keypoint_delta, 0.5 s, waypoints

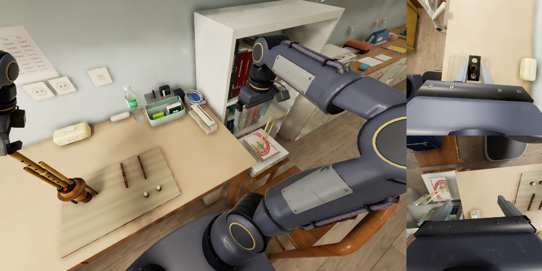R 169 377 412, 0 100 0, -87 0 -49, 110. L -527 325 242, -46 85 -27, -51 0 86, 27. Base. Camera 1479, 0 76 65, 100 0 0

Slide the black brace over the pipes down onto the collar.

R500500500 L500512501514501476486500522 B500500500
